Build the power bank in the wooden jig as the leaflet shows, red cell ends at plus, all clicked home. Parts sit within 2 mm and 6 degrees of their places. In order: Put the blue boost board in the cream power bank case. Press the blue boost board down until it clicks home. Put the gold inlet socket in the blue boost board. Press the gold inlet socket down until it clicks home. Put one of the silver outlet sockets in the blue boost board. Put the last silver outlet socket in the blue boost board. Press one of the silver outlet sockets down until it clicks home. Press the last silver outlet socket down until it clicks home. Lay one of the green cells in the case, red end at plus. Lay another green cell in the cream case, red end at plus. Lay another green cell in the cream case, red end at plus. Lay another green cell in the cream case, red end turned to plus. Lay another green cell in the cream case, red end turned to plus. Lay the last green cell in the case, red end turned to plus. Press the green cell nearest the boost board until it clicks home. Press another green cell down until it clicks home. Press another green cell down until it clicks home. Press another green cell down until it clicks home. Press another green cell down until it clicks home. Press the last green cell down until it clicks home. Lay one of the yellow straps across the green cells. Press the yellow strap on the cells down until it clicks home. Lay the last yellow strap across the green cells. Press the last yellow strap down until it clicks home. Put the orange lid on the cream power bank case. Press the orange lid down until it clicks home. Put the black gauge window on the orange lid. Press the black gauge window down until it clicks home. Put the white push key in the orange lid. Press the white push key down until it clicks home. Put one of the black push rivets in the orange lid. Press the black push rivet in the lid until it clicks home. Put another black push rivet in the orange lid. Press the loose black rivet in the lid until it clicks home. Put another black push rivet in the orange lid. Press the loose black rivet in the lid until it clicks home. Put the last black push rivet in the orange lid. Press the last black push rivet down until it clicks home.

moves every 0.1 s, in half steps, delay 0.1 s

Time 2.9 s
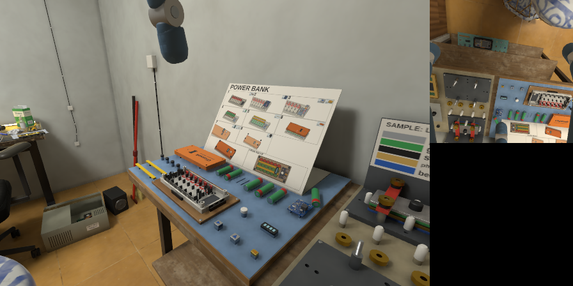C520 R478495277501600500465500594142t500418647i571541647m429541647e399440259

hold
B503502502
B510507508
B520514515
B529521521
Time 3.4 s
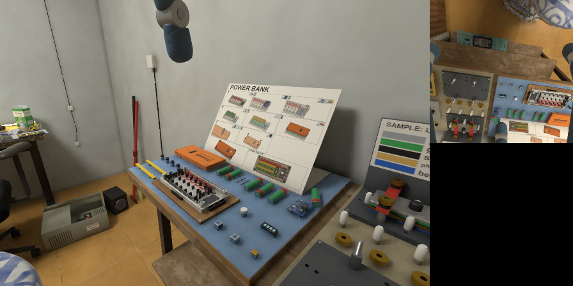C520 R480495283501600500463500593142t500418647i571541647m429541647e402440264

B536527526
B540530530
B541530531
B539529530
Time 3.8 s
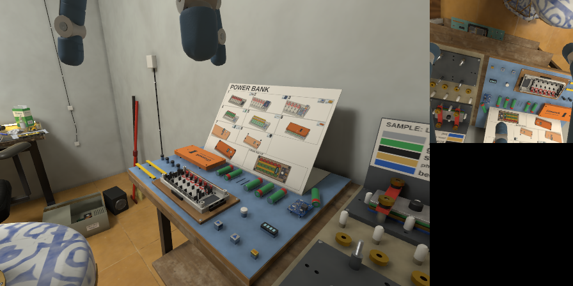C520 R490495309501600500455500589142t500418647i571541647m429541647e413440282

B536527527
B530522522
B522516516
B512509509
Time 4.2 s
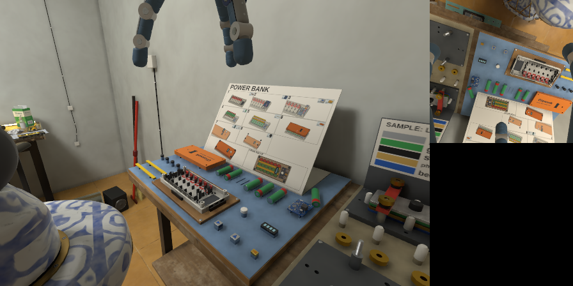C520 R496495330500600500449500586142t500418647i571541647m429541647e421440298

hold
hold
hold
hold
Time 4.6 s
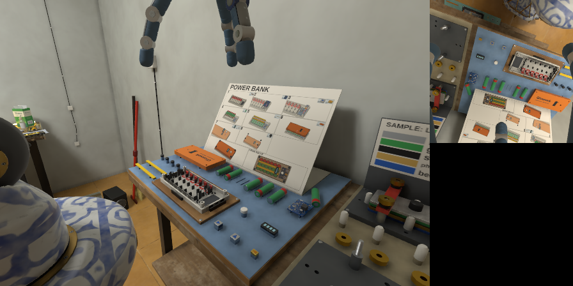C520 R495495331501600500449500586142t500418647i571541647m429541647e421440299

hold
hold
E498501
E481507
E453518
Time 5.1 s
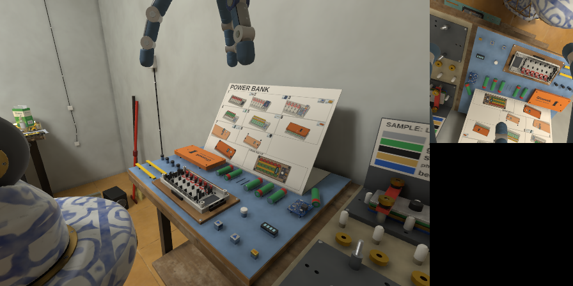C520 R496495331501600500449500586142t500418647i571541647m429541647e421440299

E424530
E410535
E418532
E445521
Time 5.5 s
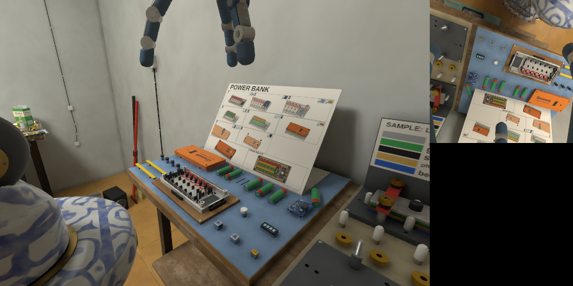C520 R496495331501600500449500586142t500418647i571541647m429541647e421440299

hold
hold
hold
hold
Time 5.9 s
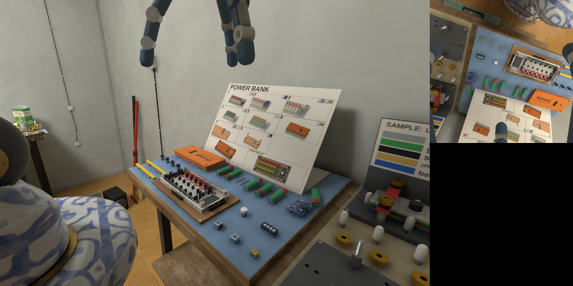C520 R496495331501600500449500586142t500418647i571541647m429541647e421440299

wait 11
R503526512500508500500t500503500i498499500m502499500
R507554527500516500500t500508500i493496500m507496500
R512584542500524500500t500512500i490494500m510494500
R513604550500530500500t500511500i491495500m509495500
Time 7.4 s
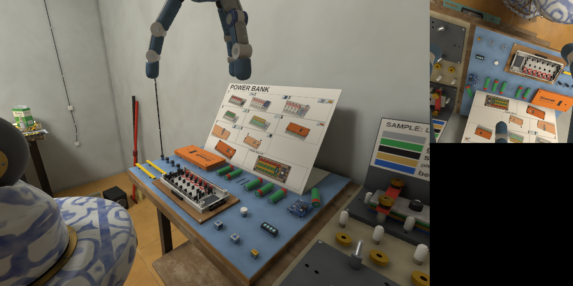C520 R497503335500600500456500590137t500423647i566538647m434538647e423439302

R513608550500532500500t500507500i499499500m501499500
R514600548500530500500t500508502i487492502m514492502
R510576537501522498500t500494500i499499500m501499500
R506550525503516499500t500498499i498499499m502499499
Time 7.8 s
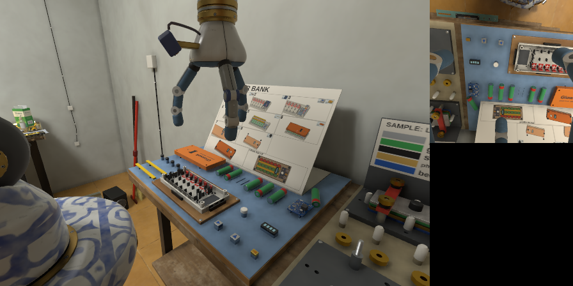C520 R499523344499600499474500597121t500433647i560534648m440535648e429439311

R501524512t500500498i502502498m497502498
Rt500511501i488493501m512493501
R500500500t500530500i462478496m538478496
Rt500499500i502501500m498501500
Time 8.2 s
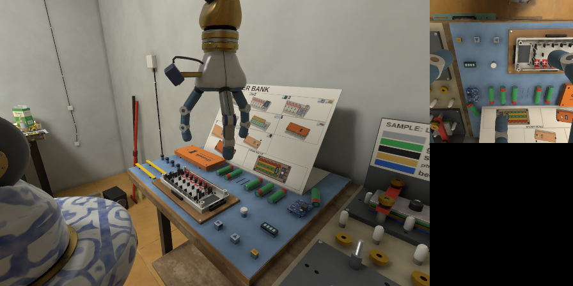C520 R500529347500600500481500598106t500437647i552530648m448530648e431439315

Rt500492499
R500494500
R500490500t500498499i494497498m506497498
R504490500t500508499i493496499m507496499
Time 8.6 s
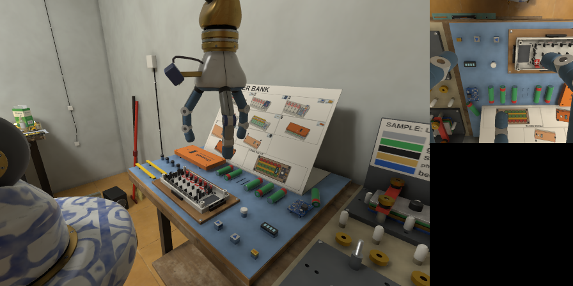C520 R500529347500600501481499598112t500435647i555532648m445532648e431439314

R508492501500496500500t500514499i492495499m508495499
R514500502500492500500t500515500i494496500m506496500
R522512501498490499500t500509500i490494497m510494497
R528520501500488500500i490494496m510494496
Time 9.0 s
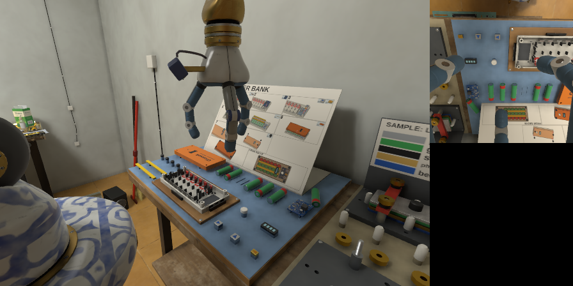C520 R502528348500600500477500597085t500450647i544525647m456525647e433439317

R530526502500484500500t500504500i489494492m511494492
R533528504500482500500t500509495i489494488m511494488
R536530503500482500500t500512491i490494490m510494490
R536532503500484500500t500512489i491495494m509495494
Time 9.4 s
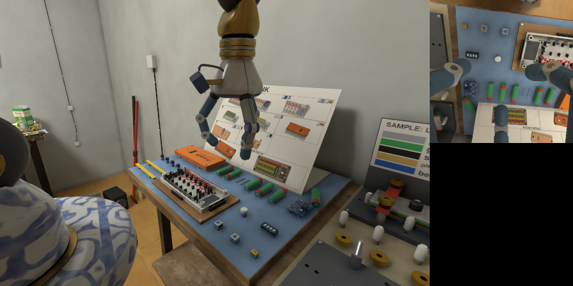C520 R509534348499600500466500594058t500457644i529517637m470517637e439441325

R536532503501482498500t500512490i491495498m509495498
R536532503501482498500t500509494i495497499m505497499
R536530503500482500500t500506497i495497499m505497499
R536532503500482500500t500504499i497498500
